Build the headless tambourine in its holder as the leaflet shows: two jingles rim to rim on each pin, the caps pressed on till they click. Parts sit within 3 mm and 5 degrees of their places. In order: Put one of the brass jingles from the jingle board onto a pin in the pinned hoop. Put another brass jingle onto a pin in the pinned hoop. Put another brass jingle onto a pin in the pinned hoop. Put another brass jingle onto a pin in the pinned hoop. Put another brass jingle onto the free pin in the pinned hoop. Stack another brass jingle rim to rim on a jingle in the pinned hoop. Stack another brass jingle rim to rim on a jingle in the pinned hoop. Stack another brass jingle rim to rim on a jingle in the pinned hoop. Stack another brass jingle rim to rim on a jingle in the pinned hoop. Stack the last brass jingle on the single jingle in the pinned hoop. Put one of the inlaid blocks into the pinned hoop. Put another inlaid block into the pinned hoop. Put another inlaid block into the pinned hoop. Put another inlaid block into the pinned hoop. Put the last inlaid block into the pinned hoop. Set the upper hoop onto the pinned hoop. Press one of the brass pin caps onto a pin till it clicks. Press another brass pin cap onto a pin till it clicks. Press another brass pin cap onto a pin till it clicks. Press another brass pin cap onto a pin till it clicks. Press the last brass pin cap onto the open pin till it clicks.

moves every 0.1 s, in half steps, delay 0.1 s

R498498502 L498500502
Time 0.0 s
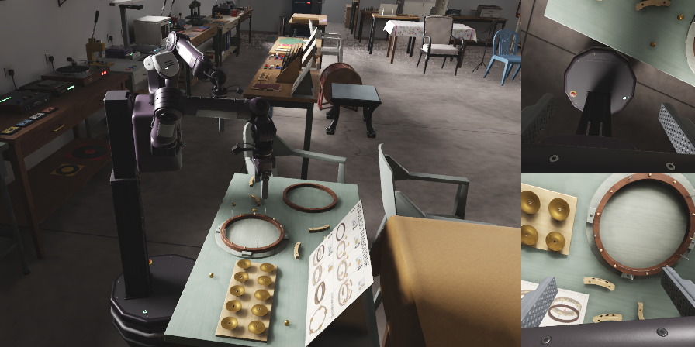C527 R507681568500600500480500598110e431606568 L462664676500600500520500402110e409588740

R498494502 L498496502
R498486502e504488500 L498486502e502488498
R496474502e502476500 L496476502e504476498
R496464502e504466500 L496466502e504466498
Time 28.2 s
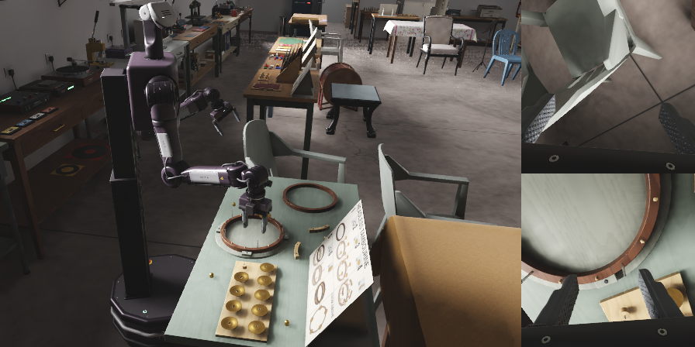C527 R502721563500600500589500455063e426687607 L468699767542588522431547445110e371685716

R477498401498508500500
R477500401500508500500
R479504405500508500500
R479510409498508500500
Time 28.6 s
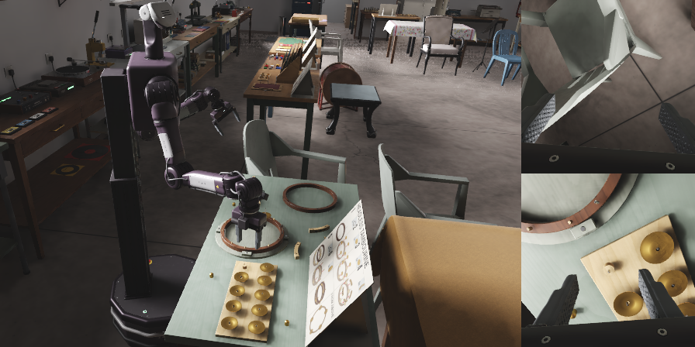C527 R497721540500600501586500450063e431685599 L468699767542588522431547445110e371685716

R480516417498506500500
R485522443498504500500
R492522470
R495514488498502500500
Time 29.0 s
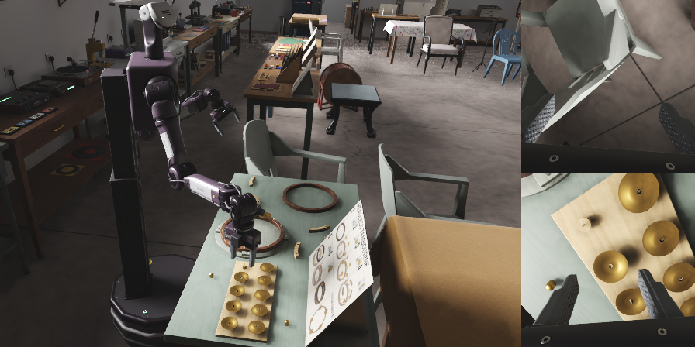C527 R493726523500600501584500446063e435681591 L468699767542588522431547445110e371685716

hold
hold
hold
hold
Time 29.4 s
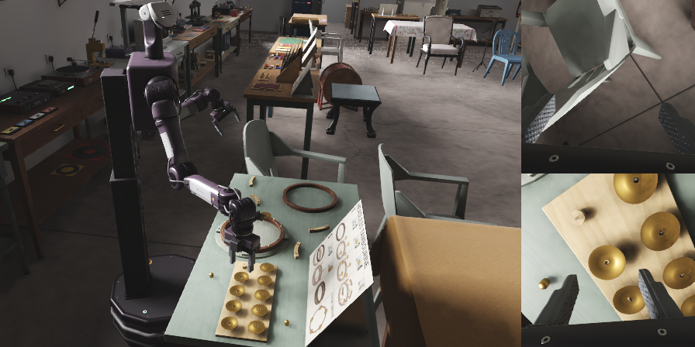C527 R493728521500600500583500445063e435681590 L468699767542588522431547445110e371685716

hold
R498512502
R498526502
R498534502
R498538502
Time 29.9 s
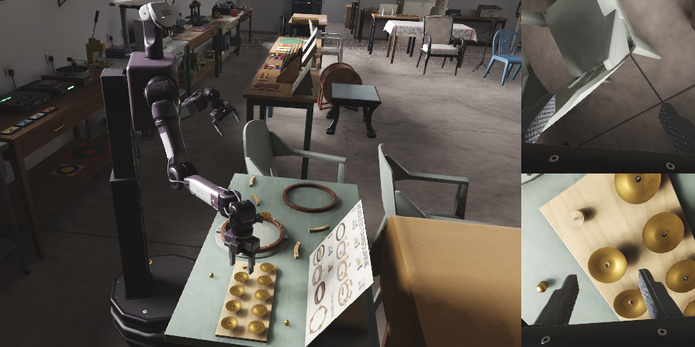C527 R493731521500600500583500445063e435681591 L468699767542588522431547445110e371685716

R498534502
R498526502
R498512502
hold
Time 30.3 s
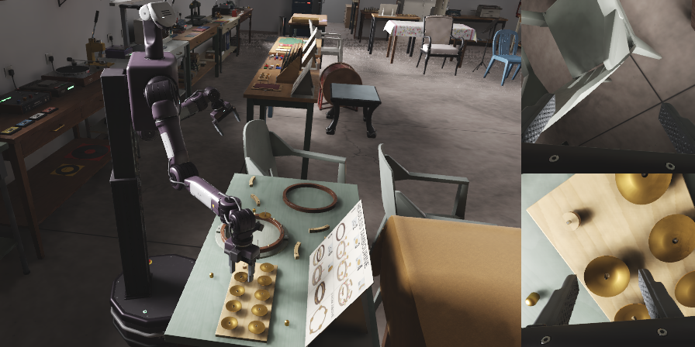C527 R493738521500600500583500445063e436681591 L468699767542588522431547445110e371685716

hold
R498498502500500500460
R498498502500500500460
R498498502500500500460
R498498502500500500460
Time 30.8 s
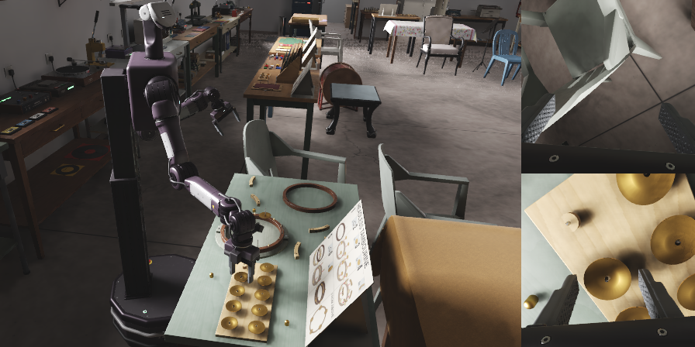C527 R493739521500600500583500445061e436681591 L468699767542588522431547445110e371685716

R498498500500500500460
R498498500500500500490
R498498502500500500490
R498496502500500498490
hold
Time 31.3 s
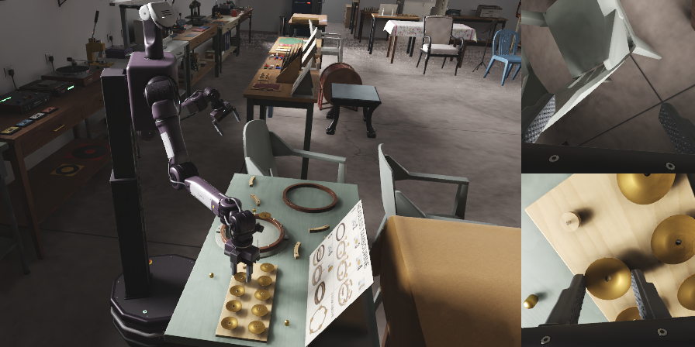C527 R493739521500600500583500445049e436681591 L468699767542588522431547445110e371685716

hold
hold
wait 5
R498480502
R498460504
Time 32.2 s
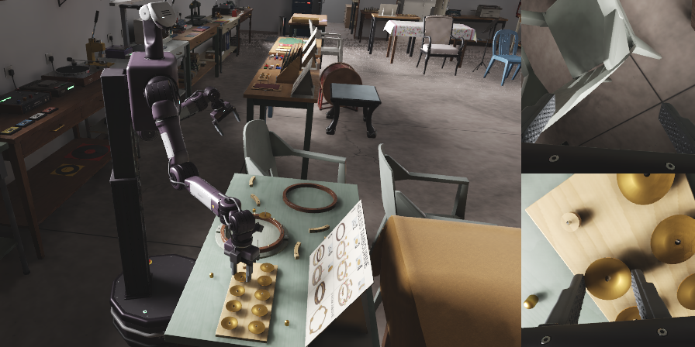C527 R493739521500600500583500445049e436681591 L468699767542588522431547445110e371685716

R501442514
R505432528
R511440551
R518458571
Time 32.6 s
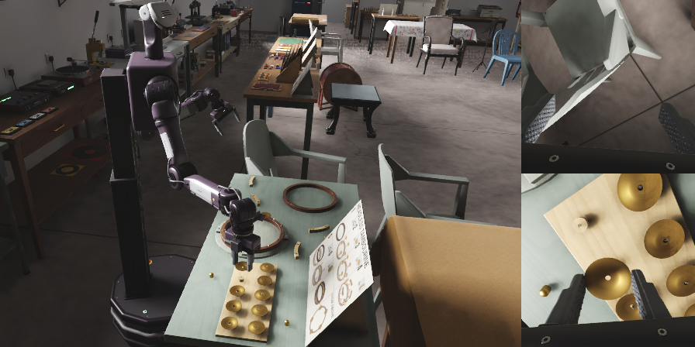C527 R494727524501600500583499445049e434682592 L468699767542588522431547445110e371685716

R522476585
R523488591
R523496591e488512535
R520500583e490510532
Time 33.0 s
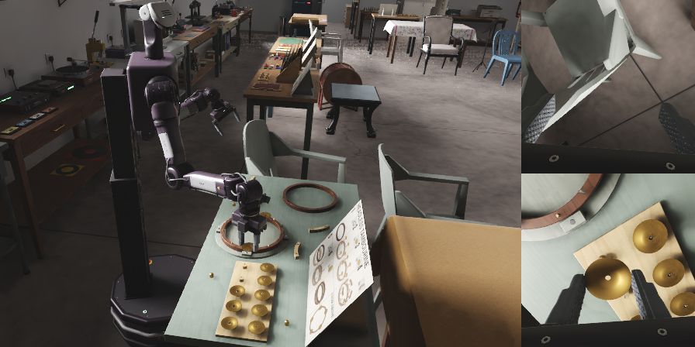C527 R499721542500600500583499445049e431685598 L469699767542588522431547445110e371685716

R515500565e493506520
R510500543e495502512
R505498520e500500506
R500498506
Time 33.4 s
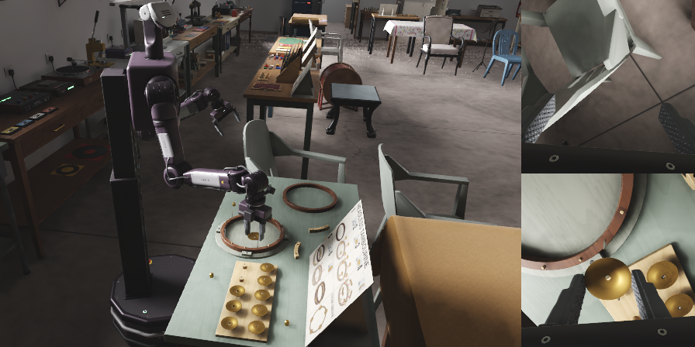C527 R503722556500600500583500445049e429686604 L468699767542588522431547445110e371685716

hold
hold
R505506512
R513514523
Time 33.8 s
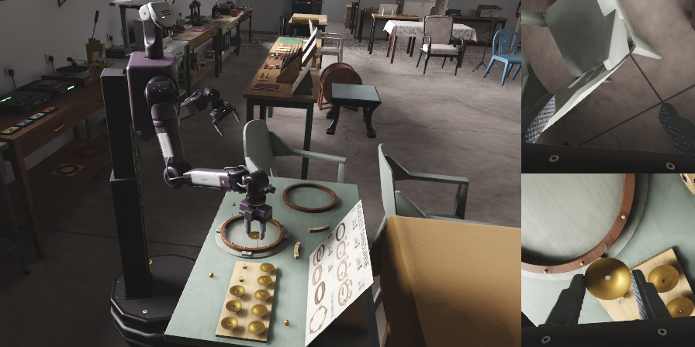C527 R503722557500600500583500445049e429686604 L468699767542588522431547445110e371685716

R511520523
R505522514
R502522506
R500520502
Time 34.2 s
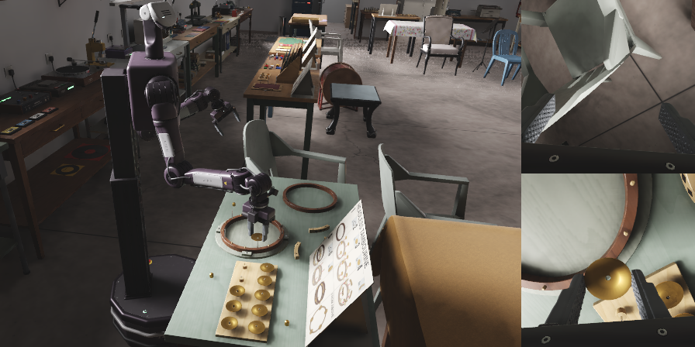C527 R506727561500600500583500445049e429686605 L469699767542588522431547445110e371685716

R498528500
R498538502
R498538502
R498532500
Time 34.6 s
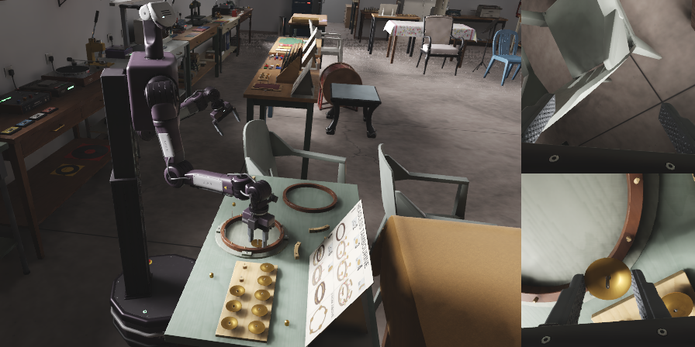C527 R506734561500600500583500445049e429687606 L468699767542588522431547445110e371685716

R498516500
hold
R498498502
hold
R498498502500500500512
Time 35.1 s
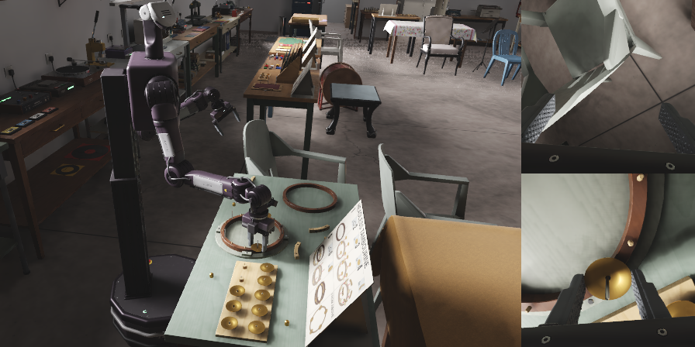C527 R506738561500600500583500445049e429687607 L468699767542588522431547445110e371685716

hold
hold
hold
hold
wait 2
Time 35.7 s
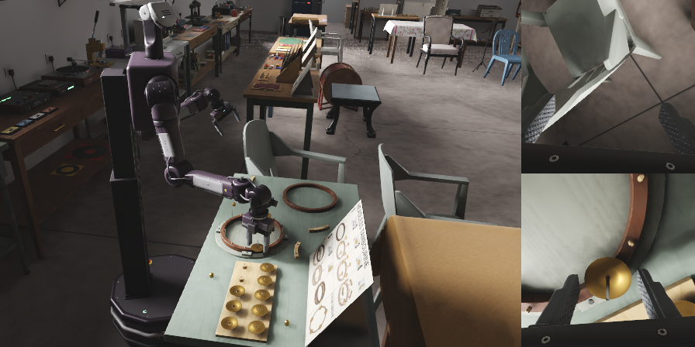C527 R506738561500600500583500445061e429687607 L468699767542588522431547445110e371685716

hold
R498480500
R496460498500500500503
R493442488
R489434471
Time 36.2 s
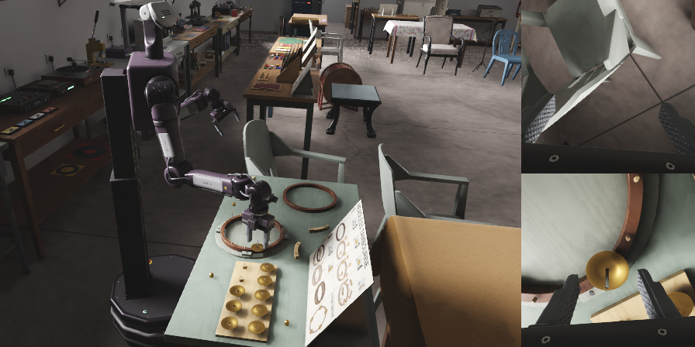C527 R506732560500600500584500445061e428687607 L469699767542588522431547445110e371685716

R483442445
R478462423
R475480411
R473492406
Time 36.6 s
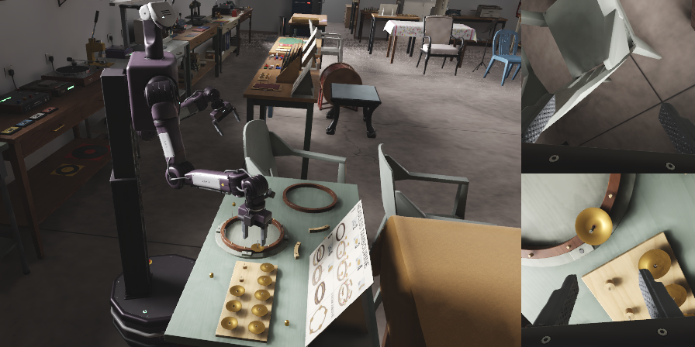C527 R502722546500600500584500445064e431685601 L468699767542588522431547445110e371685716

R473496404
R471498404
R473500408
R473504410
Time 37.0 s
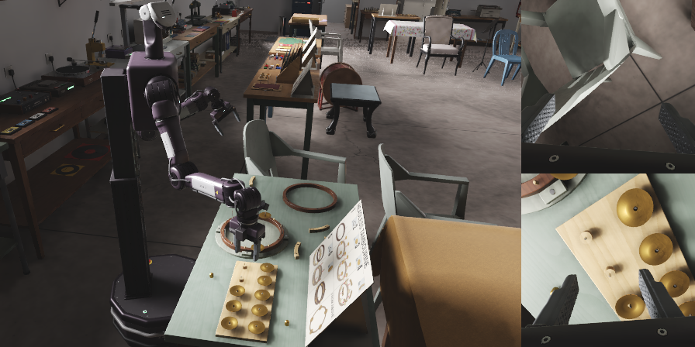C527 R496721525500600501583500445064e436681592 L468699767542588522431547445110e371685716

R474510415
R478516423498500500500
R483522447
R489522471
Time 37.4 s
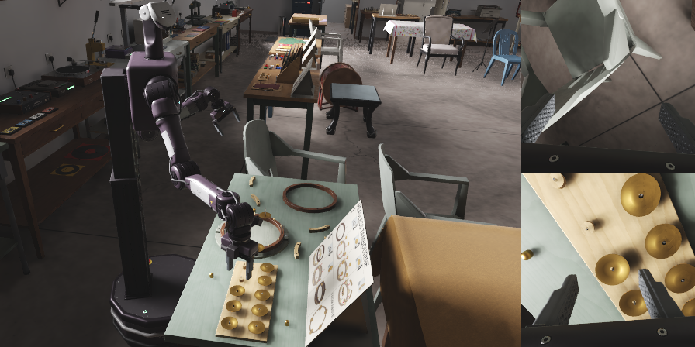C527 R491725507500600501584500445064e439675582 L468699767542588522431547445110e371685716

R495512490
hold
hold
hold
